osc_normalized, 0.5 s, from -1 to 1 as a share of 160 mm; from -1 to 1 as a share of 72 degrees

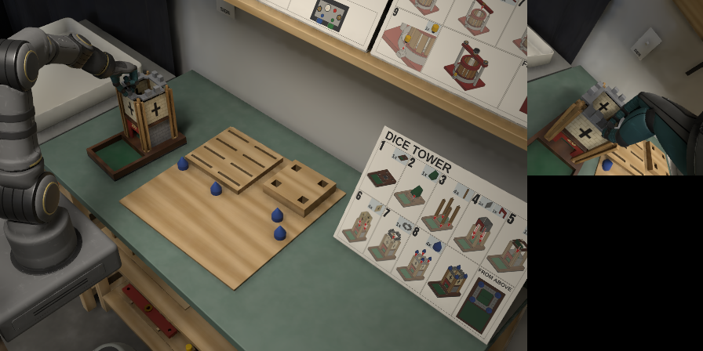R 462 243 213, 9 3 -100, 99 -5 9, 2, tips 14 29 105, 14 49 106, 5 38 53. Base. Camera -201 -939 1119, 51 53 -68, 71 -70 0

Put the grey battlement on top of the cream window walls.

[0.002, 0.001, -0.040, 0.000, 0.000, 0.000, 1.00, 0.000, 0.000, 0.000, 0.000, 0.000, 0.000, 0.000, 0.000, 0.000, 0.000, 0.000, 0.000]
